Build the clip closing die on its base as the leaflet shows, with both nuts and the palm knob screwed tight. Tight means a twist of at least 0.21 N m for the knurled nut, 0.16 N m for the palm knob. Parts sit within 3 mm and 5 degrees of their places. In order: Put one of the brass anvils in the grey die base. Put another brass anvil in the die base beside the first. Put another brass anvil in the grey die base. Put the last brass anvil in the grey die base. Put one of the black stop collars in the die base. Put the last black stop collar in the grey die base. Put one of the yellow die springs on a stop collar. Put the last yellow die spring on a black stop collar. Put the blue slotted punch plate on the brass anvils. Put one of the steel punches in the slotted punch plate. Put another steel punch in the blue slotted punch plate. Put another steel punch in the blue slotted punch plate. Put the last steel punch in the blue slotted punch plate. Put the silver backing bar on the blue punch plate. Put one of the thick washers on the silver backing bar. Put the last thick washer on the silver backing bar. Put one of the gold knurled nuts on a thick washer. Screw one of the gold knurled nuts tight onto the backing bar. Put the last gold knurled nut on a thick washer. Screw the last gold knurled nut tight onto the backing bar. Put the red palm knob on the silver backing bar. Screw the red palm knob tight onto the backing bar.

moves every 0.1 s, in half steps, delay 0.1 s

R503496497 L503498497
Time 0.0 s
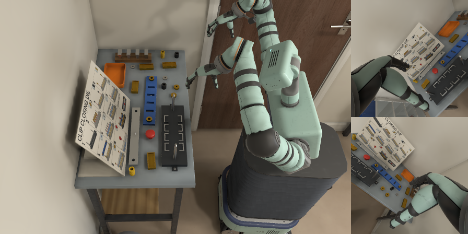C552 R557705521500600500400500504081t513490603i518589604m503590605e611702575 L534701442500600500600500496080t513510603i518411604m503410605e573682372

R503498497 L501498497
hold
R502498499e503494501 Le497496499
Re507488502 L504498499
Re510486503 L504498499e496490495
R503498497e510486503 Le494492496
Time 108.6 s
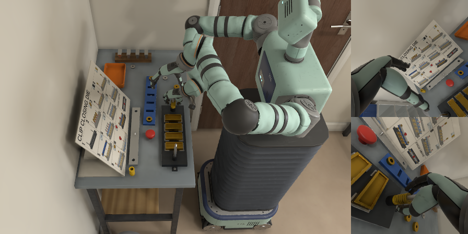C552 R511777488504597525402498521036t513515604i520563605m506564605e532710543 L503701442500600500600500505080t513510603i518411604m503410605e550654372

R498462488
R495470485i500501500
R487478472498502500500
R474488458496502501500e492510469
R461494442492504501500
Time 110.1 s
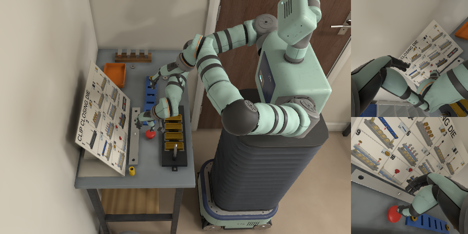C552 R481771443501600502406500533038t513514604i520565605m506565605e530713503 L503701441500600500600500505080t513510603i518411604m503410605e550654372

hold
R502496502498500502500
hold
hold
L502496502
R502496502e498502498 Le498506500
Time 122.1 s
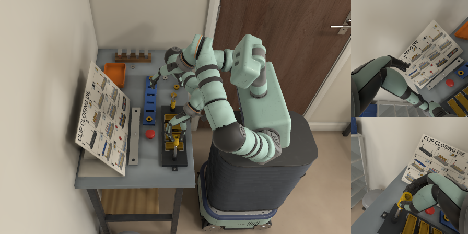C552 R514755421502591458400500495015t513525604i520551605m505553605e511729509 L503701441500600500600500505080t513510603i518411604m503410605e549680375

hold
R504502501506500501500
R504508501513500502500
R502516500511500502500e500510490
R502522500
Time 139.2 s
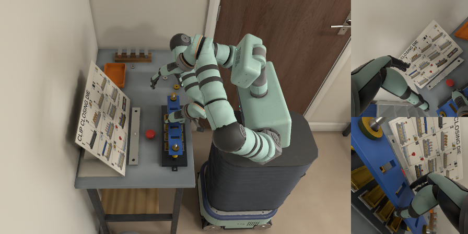C552 R512774455499593538400501494037t515505605i514573605m505538553e516709508 L503701442500600500600500505080t513510603i518411604m503410605e549680375

Rt500498500i500502500
Rt499491499i499508500m500499503
Ri499511500m500499506
Rt499495500i499507500m500499506
Rt499499500i499500500m500500505
Rt499501500i499496500m500500504
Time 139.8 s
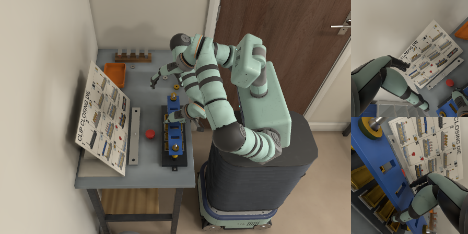C552 R512774455499593538400501494049t514497604i513582606m505536559e516709508 L503701442500600500600500505080t513510603i518411604m503410605e549680375

hold
hold
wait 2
R503482495
R504468489
R504466487
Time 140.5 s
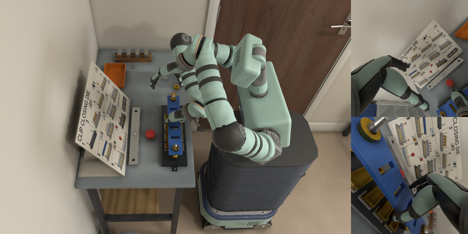C552 R513771454499593538400501494047t513499604i513579605m505536562e517706507 L503701442500600500600500505080t513510603i518411604m503410605e549680375

R502470489
R501480494
hold
hold
hold
hold
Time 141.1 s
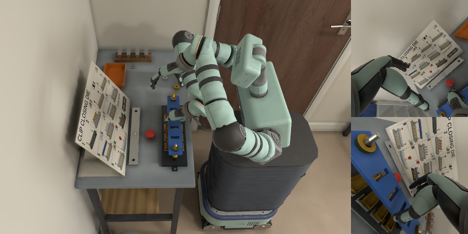C552 R513767452499593538400501494047t513499604i513579605m505536562e519704506 L503701442500600500600500505080t513510603i518411604m503410605e549680375

Ri501502500m500500504
Rt500497501i503505500m499504520
Rt500493500i505508499m499524537
Rt500492499i506507499m500544536
Rm501547521
Rm501529505
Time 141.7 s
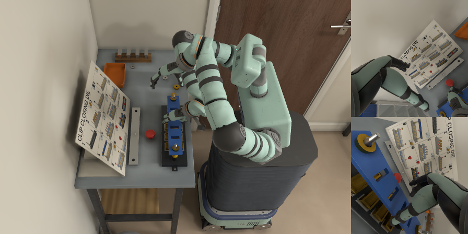C552 R513767452499593538400501494078t513491604i519589604m505575605e519704506 L503701442500600500600500505080t513510603i518411604m503410605e549680375

Rm501515500
hold
hold
R493494518t500507501i500498501m500496500
R480492536498502500500t500509501i500492501m500490500e490512543
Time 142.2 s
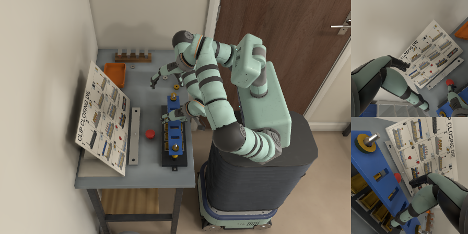C552 R512767454499593538400501494081t513491604i520588605m506588605e518704508 L503701441500600500600500505080t513510603i518411604m503410605e549680375

R468492559496514501500t500508501i500488501m500488500e491510561
R459492575494526501500t500506500i500496500m500495500e495506574
R453494586492532501500t500504500i501497499m500496500e498512580
R450492591492534501500t500504500i501500500
R450492595492534501500t500513501i500493501m500492500
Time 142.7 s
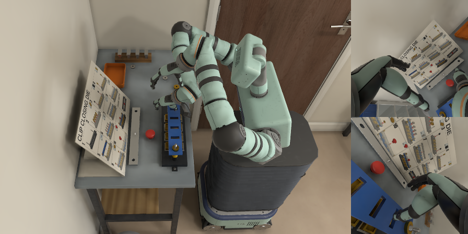C552 R500766474506595531401501517063t513502604i520578605m505577605e518705529 L503701442500600500600500505080t513510603i518411604m503410605e549680375

R453496596492536503500t499500500i500499500m500499500
R455498596494536503500t500497500e516518574
R454498594494534503500m500503500e518524574
R453500596493534505500
R455500596493536507500
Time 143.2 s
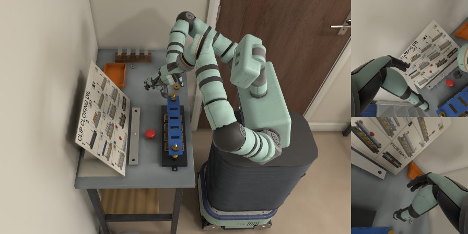C552 R487766500513597520413502548062t513502605i520577605m505576605e524709550 L503701442500600500600500505080t513510603i518411604m503410605e549680375

R457502595495536507500
R459504595495534505500
R458506593495534507500
R456508593495534507500
R459508595495534507500
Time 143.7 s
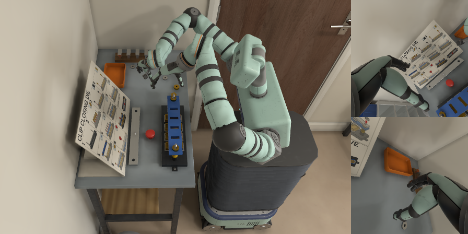C552 R474769526513599510433502575062t513502605i520577605m505576605e530714563 L503701442500600500600500505080t513510603i518411604m503410605e549680375

R459508595496536509500
R460510593498536509500
R460510593498534509500
R460510593498534511500
R460512593498534511500
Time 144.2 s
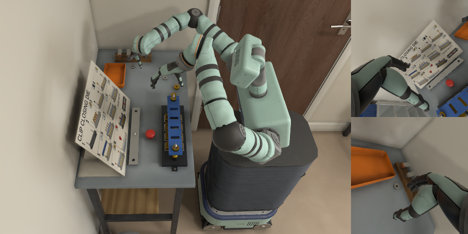C552 R463772553508600502462502593062t513502605i520577605m505576605e533719568 L503701442500600500600500505080t513510603i518411604m503410605e549680375

R460514593500534510500
R462514590500534510500
R464512582500532510500
R467510573502526510500
R476510555503514506500
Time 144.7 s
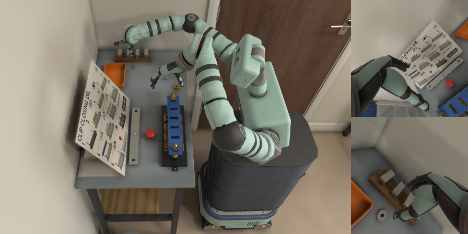C552 R452777577501600499492501600062t513502605i520577605m505576605e528725565 L503701442500600500600500505080t513510603i518411604m503410605e549680375

R484508535503504504500
R493502516
hold
R501496496
hold
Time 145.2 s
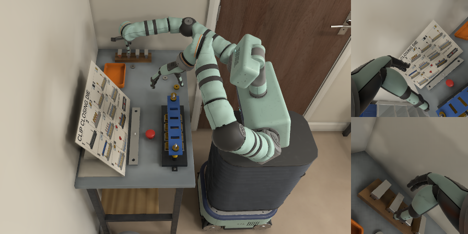C552 R449778583500600500494500600062t513502605i520577605m505576605e527728564 L503701442500600500600500505080t513510603i518411604m503410605e549680375

R501500496
R501514494
R501526494
R501528494
R501524496
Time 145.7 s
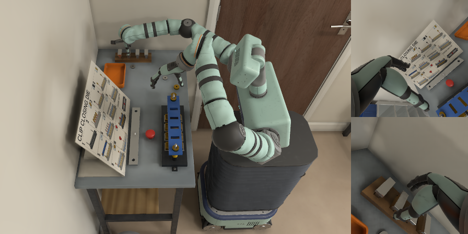C552 R449784582500600500494500600062t513502605i520577605m505576605e526730563 L503701442500600500600500505080t513510603i518411604m503410605e549680375

R504512497
R504500497
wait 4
R504496497
R505494495
hold
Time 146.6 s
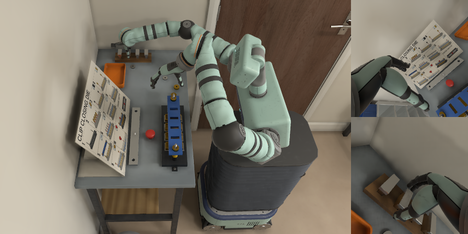C552 R449786581500600500494500600062t513502605i520577605m505576605e526731564 L503701442500600500600500505080t513510603i518411604m503410605e549680375

hold
hold
R502496500
R503496504
hold
hold
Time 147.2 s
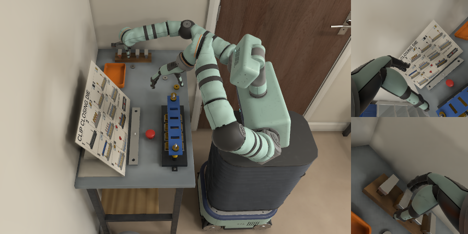C552 R449786582500600500494500600062t513502605i520577605m505576605e526731564 L503701442500600500600500505080t513510603i518411604m503410605e549680375

hold
Rt500503500i500495500m500495500
hold
Rt500503500i500495500m500495500
Rt500503500i500495500m500495500
Rt500503500i500495500m500495500
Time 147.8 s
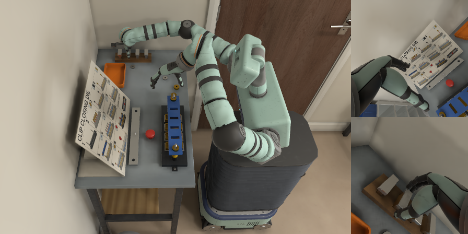C552 R449786582500600500494500600053t513505605i520571605m505570605e526731564 L503701442500600500600500505080t513510603i518411604m503410605e549680375

Rt500503500i500495500m500495500
Rt500503500i500495500m500495500
Rt500504500i500495500m500495500
Ri500495500m500501500
Rt500502500i500499500m500499500
Rt500510499i499496499m500495498
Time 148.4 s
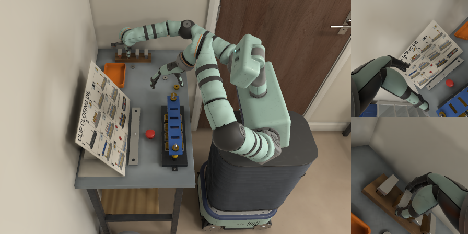C552 R449786582500600500494500600044t513509605i520565605m505565605e526731564 L503701442500600500600500505080t513510603i518411604m503410605e549680375

Rt501518497i499492498m500490497
Rt501520496i499490498m500490497
Rt501521496i499488498m499489497
hold
hold
R504478497
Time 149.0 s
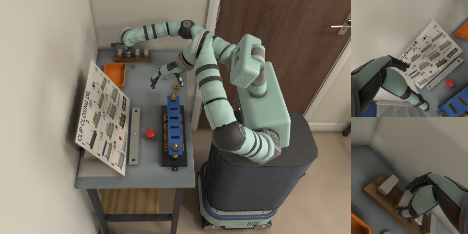C552 R449786582500600500494500600041t513510604i520564605m505564605e526731564 L503701442500600500600500505080t513510603i518411604m503410605e549680375

R504464497
R505462493
R505466485
R510468468
R517468448
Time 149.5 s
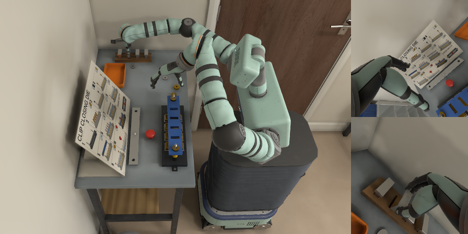C552 R449779580499600500494500600041t513510604i520563605m505563605e527727564 L503701442500600500600500505080t513510603i518411604m503410605e549680375

R523466427500492498500
R530464411500484498500
R537464404500478500500
R543466403500472500500
R545470402500470498500
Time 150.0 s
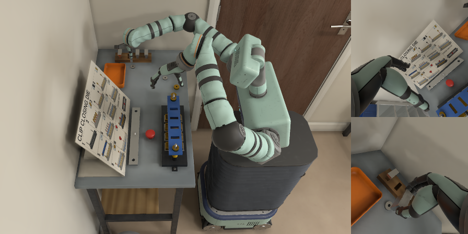C552 R456771558499600501480499598041t513510604i520563605m505563605e531720567 L503701442500600500600500505080t513510603i518411604m503410605e549680375

R545472402500470498500
R547472404498470498500
R549472403498468498500
R551474403500468498500
R551476403500468498500
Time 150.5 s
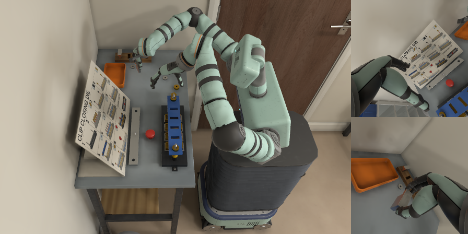C552 R469765532499600500452499588041t513510604i520563605m505563605e532713565 L503701442500600500600500505080t513510603i518411604m503410605e549680375

R552478405500468498500
R554478405498468498500
R556478406498468498500
R558480406500468498500
R558482406500468498500
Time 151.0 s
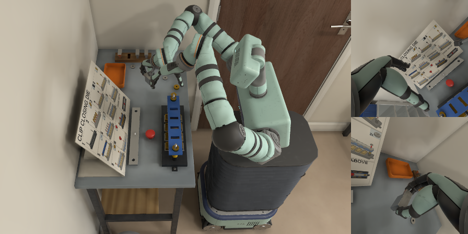C552 R483760507499600500428499570041t513510604i520563605m505563605e529707558 L503701442500600500600500505080t513510603i518411604m503410605e549680375

R558484406500466498500
R558484406498466498500
R556486406498466498500e474494448
R556490404500464498500
R556492404500464498500
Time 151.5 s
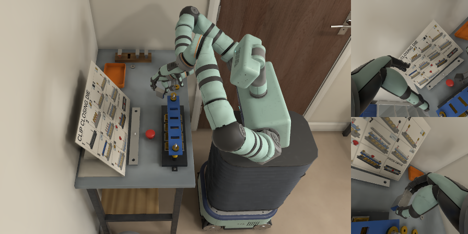C552 R498756482500600500410499544041t513510604i520563605m505563605e524702543 L503701442500600500600500505080t513510603i518411604m503410605e549679375

R553496403498464498500
R547498400498464500500e474512425
R540504399498462500500e471528422
R534508398498464498500
R529512401498468498500
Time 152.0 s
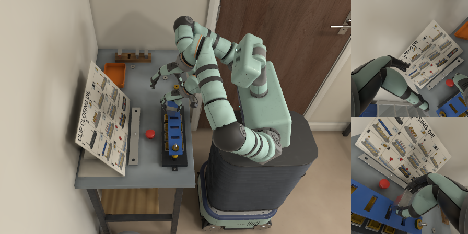C552 R510757455500600501401500511041t513510604i520563605m505563605e518704522 L503701442500600500600500505080t513510603i518411604m503410605e549680375

R521516407498472500500
R513514424498482500500e487540439
R507510448
R505506473
hold
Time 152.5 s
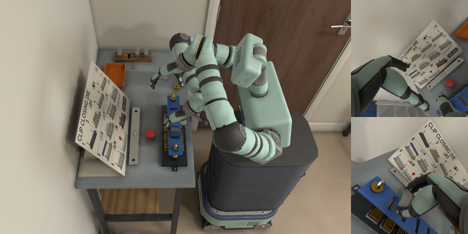C552 R513761435500600501400500495041t513510604i520563605m505563605e516710507 L503701441500600500600500505080t513510603i518411604m503410605e549679375

hold
hold
Rt500521496m500490498
hold
R501496504
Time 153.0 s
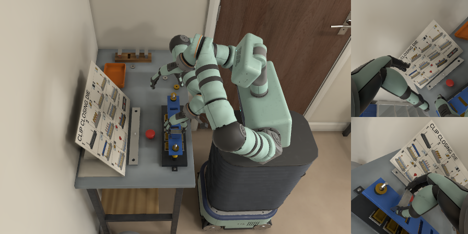C552 R513762435500600500400500495041t512510604i520563605m505563605e516710507 L503701442500600500600500505080t513510603i518411604m503410605e549679375

hold
hold
hold
R501498504502502500500
R501500506502504500500
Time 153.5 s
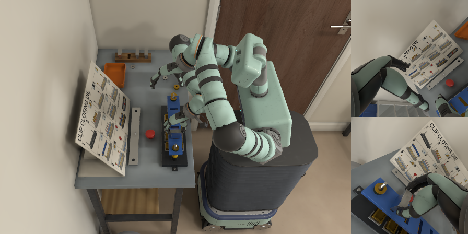C552 R513762435500600501400500495041t512510604i520563605m505564605e516710507 L503701442500600500600500505080t513510603i518411604m503410605e549679375

R501502506
R501506504t502521496
R502508502
R502506502
R502502502502500502500
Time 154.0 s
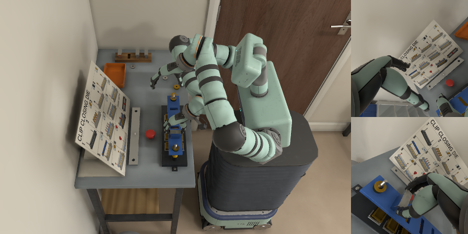C552 R513764436500600501400500496041t512510604i520563605m505564605e516711507 L503701442500600500600500505080t513510603i518411604m503410605e549680375

hold
R504496501500500500500
hold
hold
hold
R502506502
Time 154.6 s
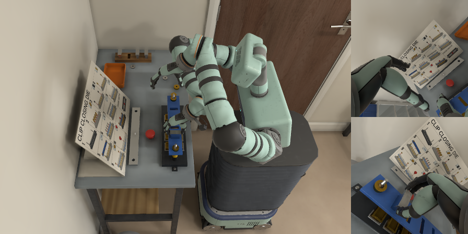C552 R513765436500600502400500496041t512510604i520563605m505564605e516711507 L503701442500600500600500505080t513510603i518411604m503410605e549679375

R502516500t503521497m500489497
R502522500
R502520502
R502516502
R502510502
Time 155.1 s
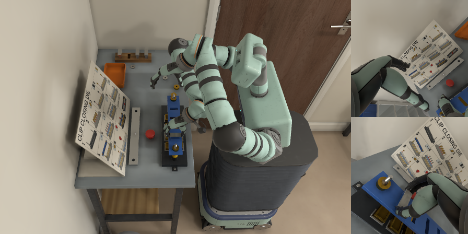C552 R513770436500600502400500496041t513510605i520563605m505563605e515714506 L503701442500600500600500505080t513510603i518411604m503410605e549679375

hold
R502498500
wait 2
R502498502t501517498i499492499m500492498
Rt500506500i500497500m500497500
Rt500499500i500501500m500501500
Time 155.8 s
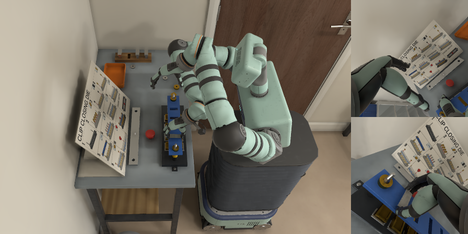C552 R513772436500600502400500496041t513509605i520563605m506563605e514715506 L503701442500600500600500505080t513510603i518411604m503410605e549680375

Rt500499500i500501500m500501500
Rt500499500i500502500m500502500
Rt500498500i500502500m500503500
Rt500495500i500507500m500508500
Rt500494500i500509500m500512500
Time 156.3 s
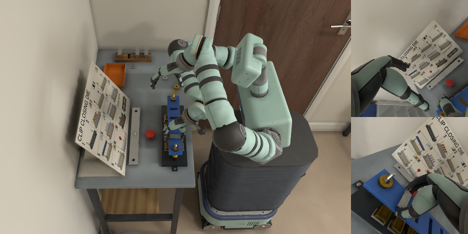C552 R513772436500600502400500496049t513506605i520567605m506567605e514715506 L503701442500600500600500505080t513510603i518411604m503410605e549680375

Rt500498500m500511500
Rm500504500
hold
Rm500498500
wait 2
R502478500t500498500i500502500m500502500e500500500
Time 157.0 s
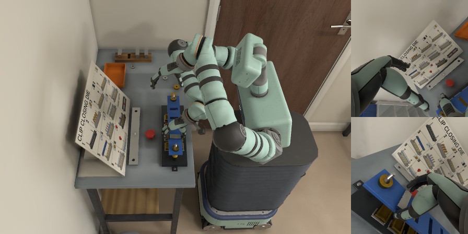C552 R513772436500600502400500496058t513504605i520574605m506575605e514715506 L503701442500600500600500505080t513510603i518411604m503410605e549679375

R502460502m500502500
R503462506
R502468510
R495482529
R489492551500502500500
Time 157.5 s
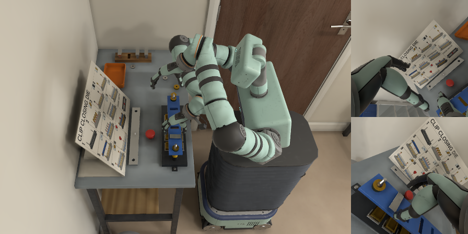C552 R512764439500600501400500496062t513502605i520576605m506577605e515710510 L503701441500600500600500505080t513510603i518411604m503410605e549680375

R481496573500514500500e497500564
R475496588500526500500e503492573
R471496595500532500500e509488574
R469498597502534500500e514490577
R465500598502534500500e515498572
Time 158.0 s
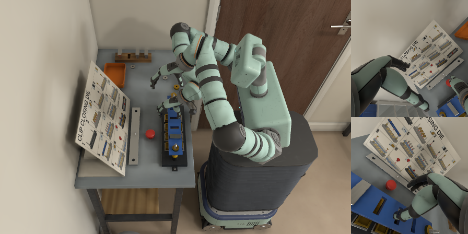C552 R505764462500600501402500519062t513502605i520576605m506577605e517708530 L503701442500600500600500505080t513510603i518411604m503410605e549680375

R463502596502534500500e518502574
R460502595502532500500e520506574
R460502595502532500500e522508567
R460502595500534502500e524512563
R460506595500534502500
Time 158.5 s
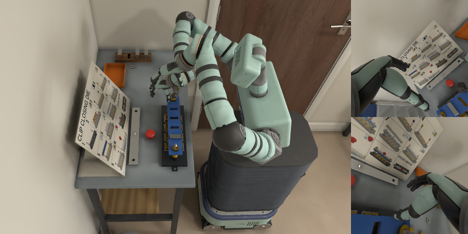C552 R494765488501600500412500548062t513502605i520576605m506577605e523709550 L503701442500600500600500505080t513510603i518411604m503410605e549680375

R459504595502532500500
R460504595502532500500
R462506594500534502500
R465508596500534502500
R465508596502534502500
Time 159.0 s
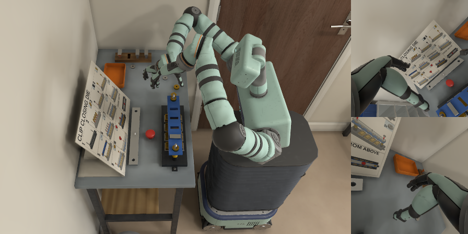C552 R483768515501600500431501573062t513502605i520576605m506577605e532712564 L503701442500600500600500505080t513510603i518411604m503410605e549680375

R465508596502532502500
R469510595500532500500
R471510595500534502500
R471512595502534502500
R471512595502534502500
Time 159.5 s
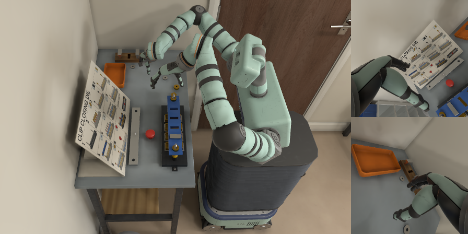C552 R473771541501600500457501591062t513502605i520576605m506577605e537716571 L503701442500600500600500505080t513510603i518411604m503410605e549680375

R471512597500534502500
R473512596500532502500
R473512596502532502500
R475512594502532502500
R477510588500522502500
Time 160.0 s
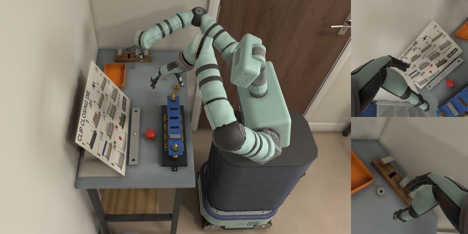C552 R465776568501600499488501599062t513502605i520576605m506577605e538720573 L503701442500600500600500505080t513510603i518411604m503410605e549680375

R480510579500510502500
R485508560502504502500
R489506539
R495500517
hold
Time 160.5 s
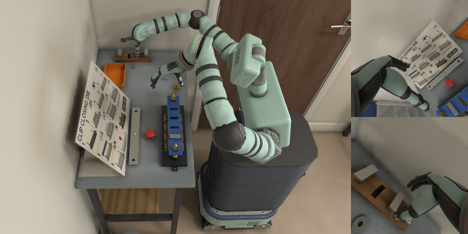C552 R461779583501600500493500600062t513502605i520576605m506577605e537724574 L503701442500600500600500505080t513510603i518411604m503410605e549680375

hold
hold
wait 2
R501496496
hold
R503496495
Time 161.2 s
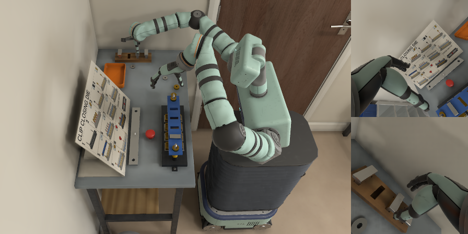C552 R461779583500600500493500600062t513502605i520576605m506577605e537724574 L503701442500600500600500505080t513510603i518411604m503410605e549680375

hold
hold
R500512498500502500500
R500528498
R500530498
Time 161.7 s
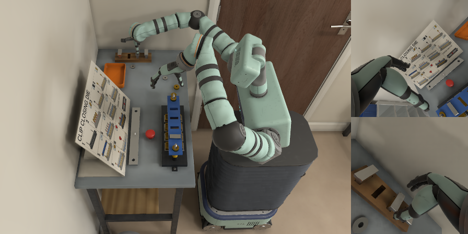C552 R461781583500600500494500600062t513502605i520576605m506577605e536725573 L503701442500600500600500505080t513510603i518411604m503410605e549680375

R502524498
R504512497
hold
hold
hold
